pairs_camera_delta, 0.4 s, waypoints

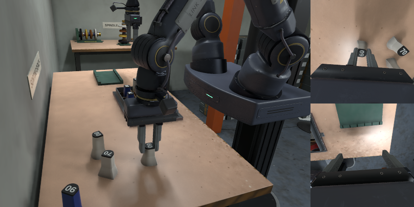R -113 -304 1110, -5 91 41, -35 -40 85, 110. L -15 102 550, -5 91 41, -95 8 -29, 23. Base. Camera 364, 5 -91 -41

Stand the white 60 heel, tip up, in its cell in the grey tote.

R: position x=+0 y=+0 z=+0 | L: position x=+0 y=-11 z=-2 rotation rx=-0.1 ry=+1.4 rz=+0.5 grip=-23 | base forward=+0 left=+0 turn_left=+0.0
